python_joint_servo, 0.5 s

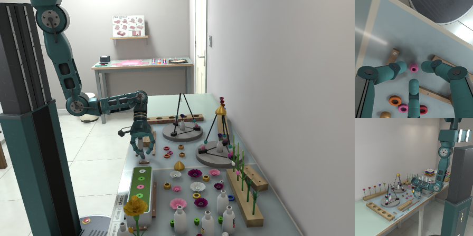R joints -24 0 96 -40 -102 -85, 370 51 31, 0 0 -100, -20 98 0, 29, tips 0 -23 152, 20 11 153, -20 11 153. Torso joints 775. Base. Camera 742 -986 620, -18 91 -36, 98 19 -3
arm.servo_j([-0.411, 0.002, 1.676, -0.700, -1.784, -1.477])
arm.gripper.move(0.029)
arm.move_thumb(0.000, -0.023, 0.152)
arm.move_index(0.020, 0.011, 0.153)
arm.move_middle(-0.020, 0.011, 0.153)
torso.move(0.775)
base.move(0.000, 0.000, 0.000)

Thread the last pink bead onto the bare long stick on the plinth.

arm.servo_j([-0.410, 0.008, 1.619, -0.691, -1.753, -1.439])
arm.move_index(0.020, 0.011, 0.152)
arm.move_middle(-0.020, 0.012, 0.153)
